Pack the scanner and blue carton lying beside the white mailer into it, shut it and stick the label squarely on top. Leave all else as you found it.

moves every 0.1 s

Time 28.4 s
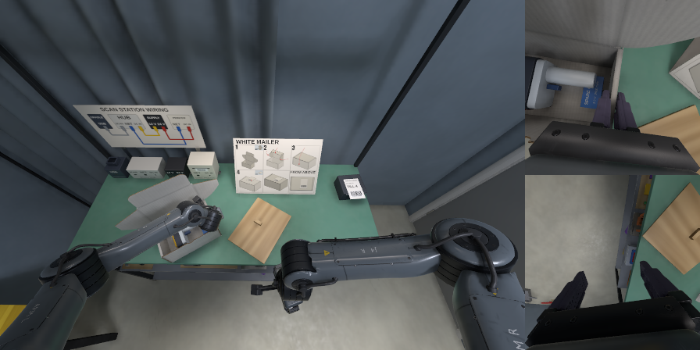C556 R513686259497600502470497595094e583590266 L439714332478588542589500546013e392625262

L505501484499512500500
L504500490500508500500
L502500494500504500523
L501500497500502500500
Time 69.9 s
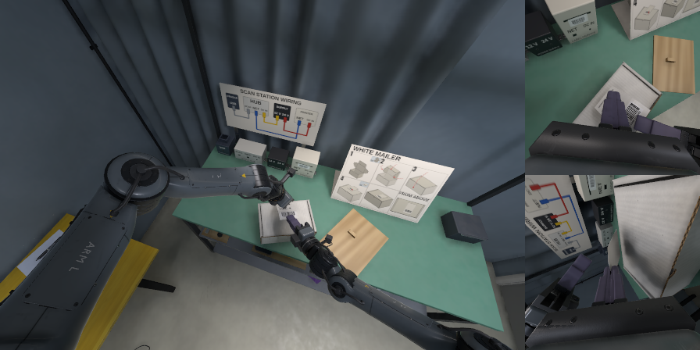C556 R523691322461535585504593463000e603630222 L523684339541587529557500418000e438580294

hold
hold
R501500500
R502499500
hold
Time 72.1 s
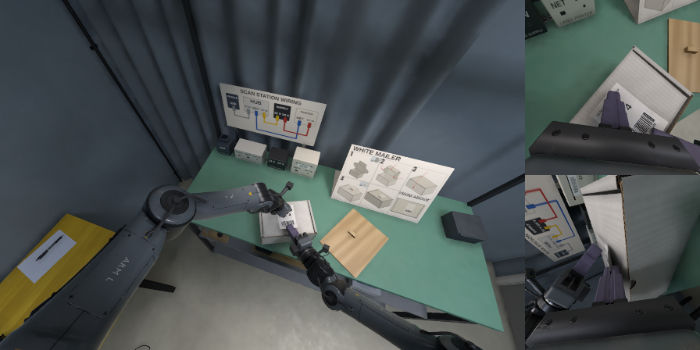C556 R524706318462535585503593463000e597636219 L524707340541587529557500418000e446600288

hold
hold
hold
hold
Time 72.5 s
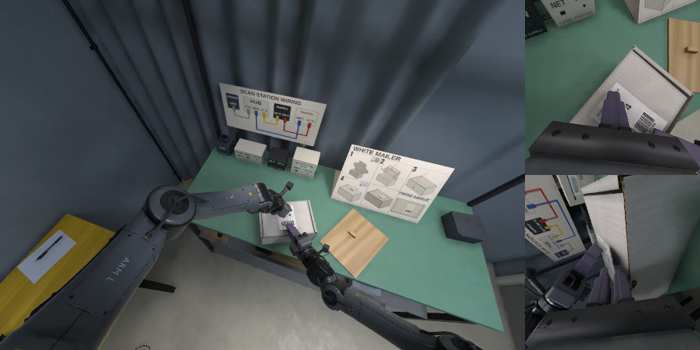C556 R524706318462535585503593463012e597636219 L524707340541587529557500418000e446600288

hold
hold
R500499494
R501497488500500500509 L500505499
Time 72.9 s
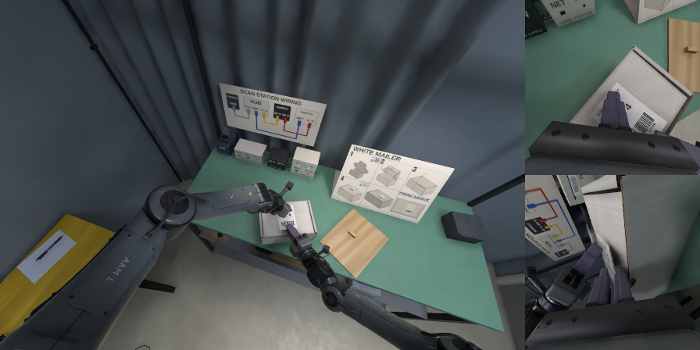C556 R524705316462535585503593463012e598636219 L524707340541587529557500418000e446600288

R502493480 L500503499
R503489474500500500532e515493488 L500501498
R503484466e519490484 L500496494
R503478462500500500540e522489480 L500492488
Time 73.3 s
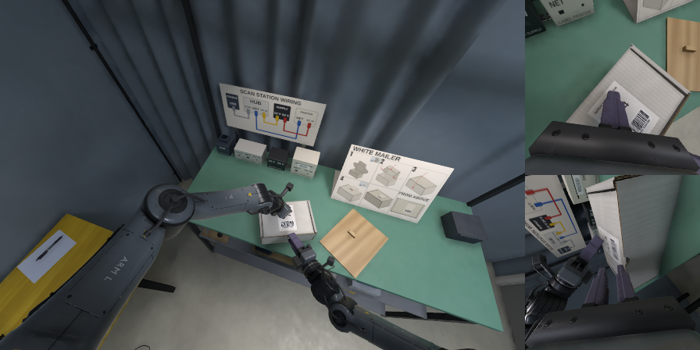C556 R525700303462536585503593463026e604634213 L524706338541587529557500418000e445599288

R503475459500500500540e522488478 L501494482
R503474459500500500526e520488478 L502501478
R502480468 L502507485
R501487481 L501510494
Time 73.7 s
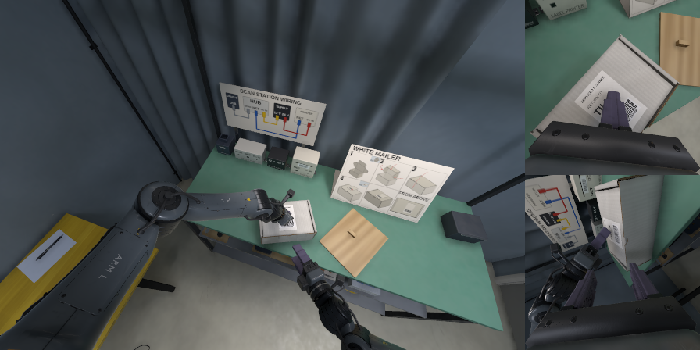C556 R526690288462536585504593462060e613628204 L525707331541587529557500418000e442598289

R500494493 L500508500
R500499498
hold
L499503498
L499499497
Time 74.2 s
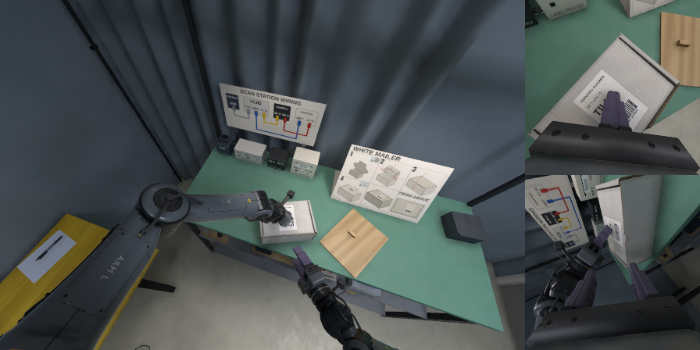C556 R527689287462536585504593463060e614628203 L525708331541586529557500418000e443599289

L499494493
L501492485
L502496478
L502504481
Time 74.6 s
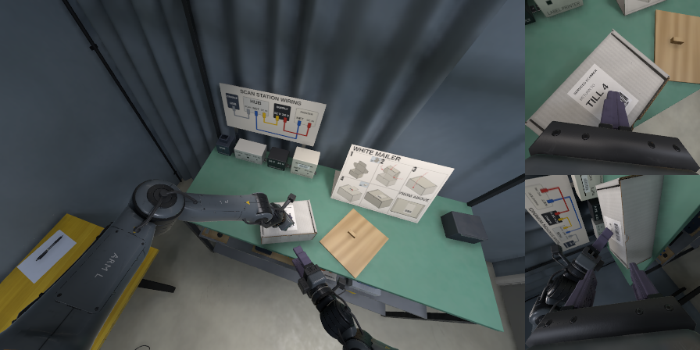C556 R527689287462536585503593463060e614628203 L525706325541587529557500418000e440597290

L502509489
L502509496
L500506499
hold
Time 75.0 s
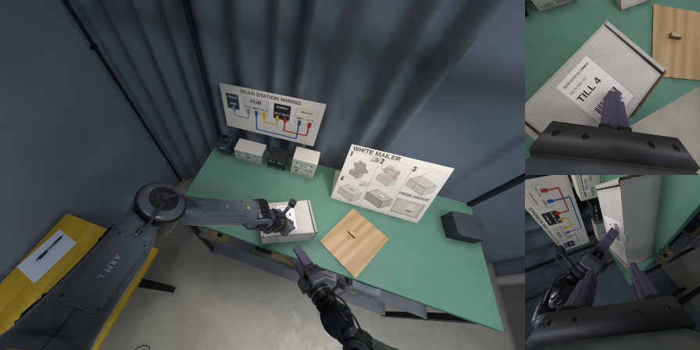C556 R527689287462536585503593463060e614628203 L526708322541586529557500418000e441599289

hold
L500504500
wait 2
L499499500
R500500500500500500510 L499493500500501500540
L498480499500500500540
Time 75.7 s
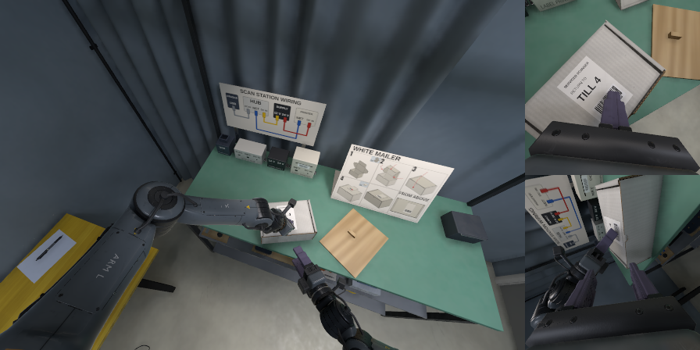C556 R527689287462536585503593463060e614628203 L526707322541587528557500418000e440598289

L496469497500500500540
L492463496500500500540
L490461493500500500540
L489459492500500500540e481469506
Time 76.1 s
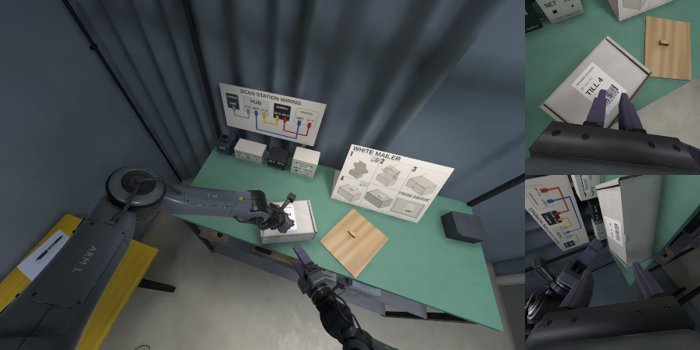C556 R526689287462535585503593463070e614628203 L523694320541586529557500418025e432587293

L488459492500500500538
L488463493
L490469493
L493478494
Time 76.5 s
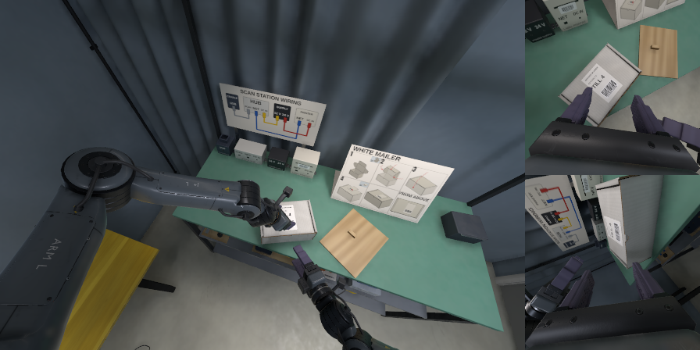C556 R526689287462536585503593463070e614628203 L518675316541586529557500418070e424576294

L496487497
L498494499
L500498500
hold
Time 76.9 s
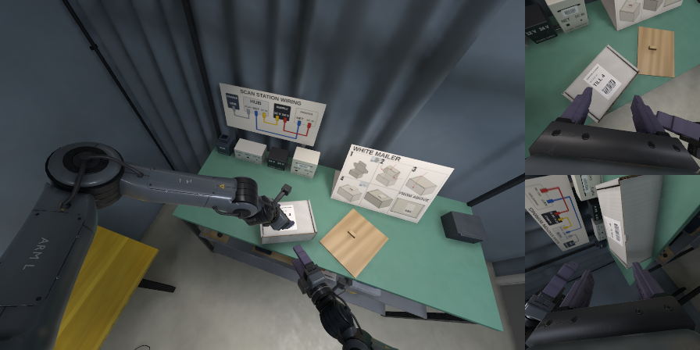C556 R526689287462536585503593463070e614628203 L516671315541586529557500418070e422573294

hold
hold
hold
hold
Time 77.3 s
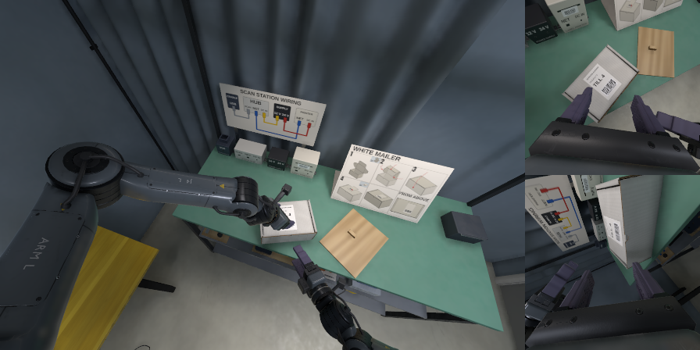C556 R526689287462536585503593463070e614628203 L516671315541586529557500418070e422573294

hold
hold
hold
hold
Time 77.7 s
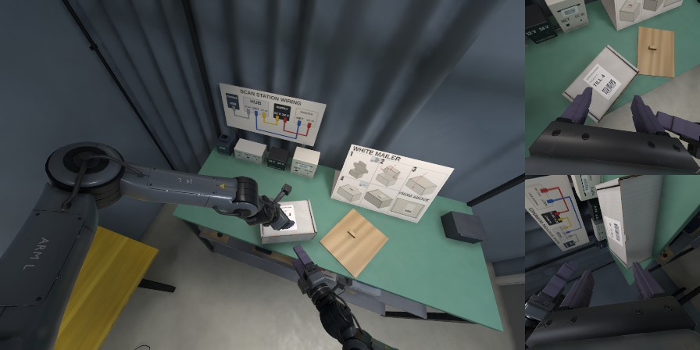C556 R526689287462536585503593463070e614628203 L516671315541586529557500418070e422573294

done
